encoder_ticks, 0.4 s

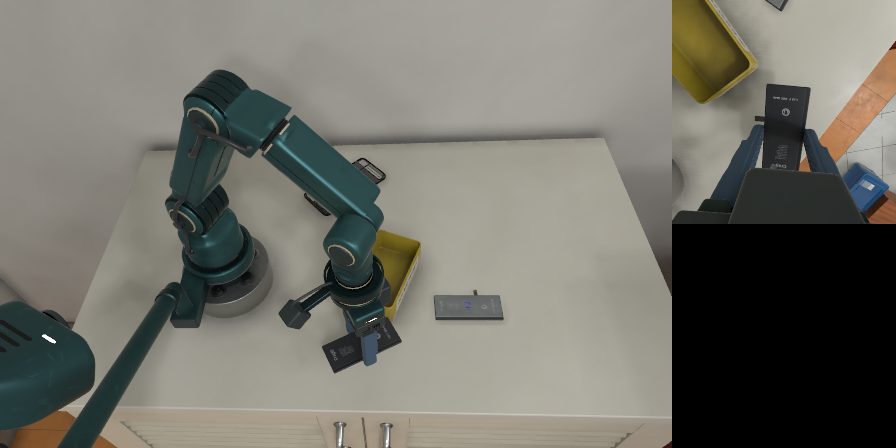R joints 25 22 105 0 53 -52, 233 -152 78, 0 0 -100, 45 -89 0, 44. Camera 267 -475 732, -9 63 -77, 100 5 -8
2330,2293,3245,2049,2651,1459,44

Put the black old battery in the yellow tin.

2187,2220,3244,2052,2729,1370,38
